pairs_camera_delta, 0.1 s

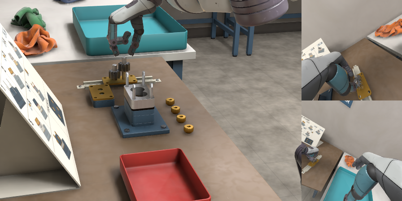R 56 -594 1699, -1 92 40, -99 4 -12, 119, tips 21 -14 152, 30 130 154, 6 130 155. L -81 -153 1521, -6 91 40, 96 -6 28, 11, tips 22 -36 153, 23 -81 155, 9 -54 93. Camera 585, 1 -92 -40

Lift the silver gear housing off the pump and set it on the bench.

R: position x=+0 y=+0 z=+0 | L: position x=+0 y=-17 z=-7 rotation rx=+0.0 ry=+0.1 rz=-0.1 grip=-1 thumb thumb_x=+0 thumb_y=+0 thumb_z=+0 middle middle_x=+0 middle_y=+0 middle_z=+0
